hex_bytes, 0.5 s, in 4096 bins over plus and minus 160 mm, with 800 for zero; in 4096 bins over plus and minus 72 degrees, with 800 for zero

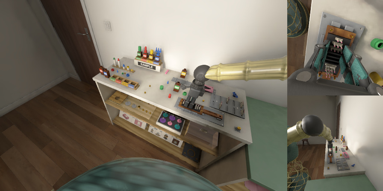R 305 551 478, 0 100 1, 49 -1 87, 38. Base. Head 10 45. Camera 592, 0 71 70, 100 0 0

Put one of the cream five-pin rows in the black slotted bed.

7E6817689800800800AA1800800800800800
